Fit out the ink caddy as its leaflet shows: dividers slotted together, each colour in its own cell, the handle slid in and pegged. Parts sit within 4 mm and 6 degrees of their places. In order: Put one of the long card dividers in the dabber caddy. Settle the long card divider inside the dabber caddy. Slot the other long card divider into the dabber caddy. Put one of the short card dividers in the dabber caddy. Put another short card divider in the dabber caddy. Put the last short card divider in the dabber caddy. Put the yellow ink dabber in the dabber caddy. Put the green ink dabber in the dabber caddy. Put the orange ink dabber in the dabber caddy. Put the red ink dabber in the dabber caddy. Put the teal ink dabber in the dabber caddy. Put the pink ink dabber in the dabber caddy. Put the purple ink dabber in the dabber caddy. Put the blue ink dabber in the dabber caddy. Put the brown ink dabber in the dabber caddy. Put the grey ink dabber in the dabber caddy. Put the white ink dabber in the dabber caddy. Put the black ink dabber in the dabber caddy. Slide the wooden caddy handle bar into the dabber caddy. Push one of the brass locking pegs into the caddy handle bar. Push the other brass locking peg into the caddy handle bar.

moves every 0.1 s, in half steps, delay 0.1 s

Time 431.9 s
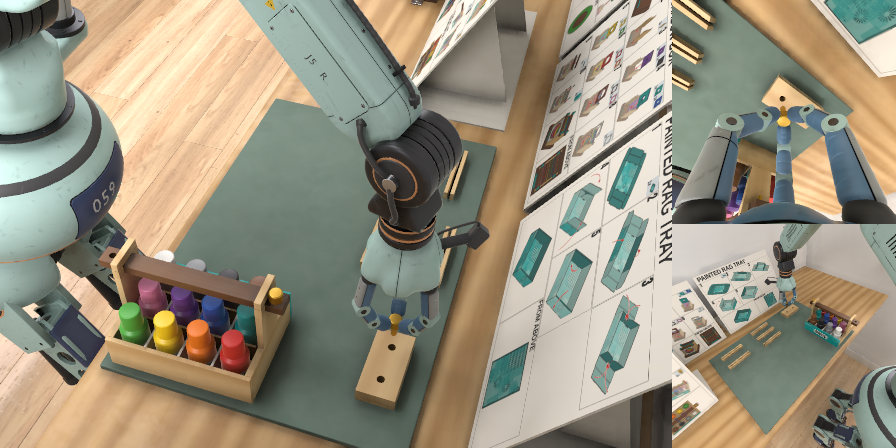C545 R521676390500600499484500401012t500486646i512506646m487507646e461564430

R480396502501468501500
R462404506501466501500
R437420509500464500500
R415442514500464500500
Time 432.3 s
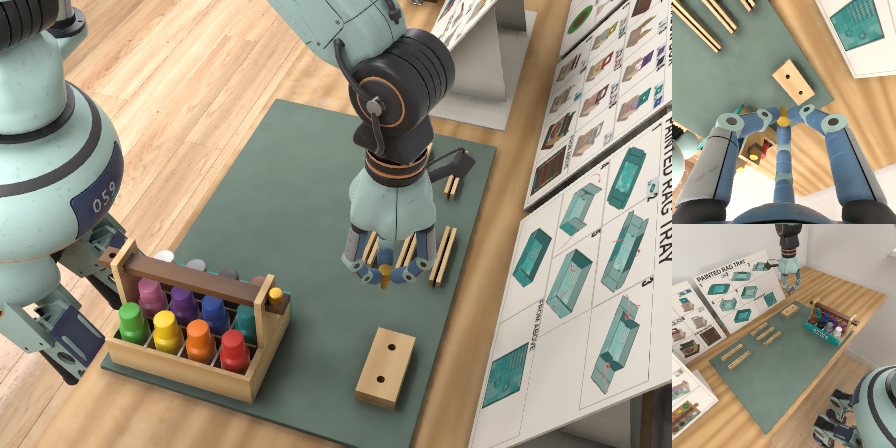C545 R513655391501600500510500400012t500486646i512506646m487507646e450551435

R403468517501466501500
R395488516500470503500
R390498518500472503500
R390500518500472503500
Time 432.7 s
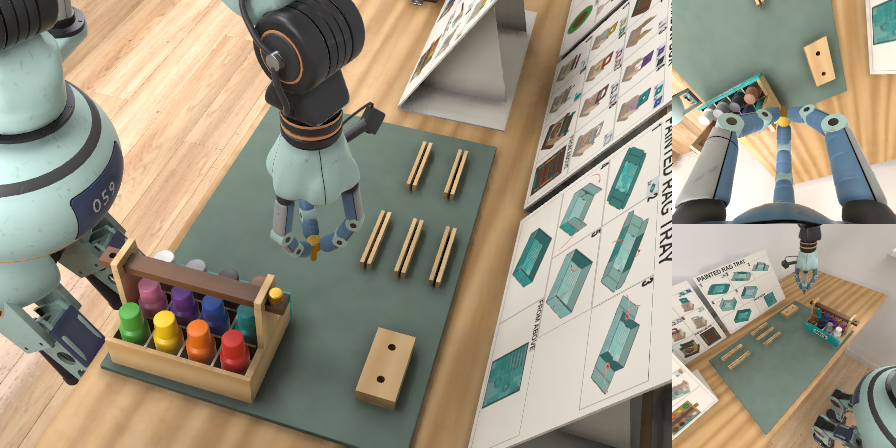C545 R490651395501600500533500406012t500486646i512506646m487507646e435539441

R392500516500472500500
R392500516500472500500
R390500518500472503500
R393500518500474503500
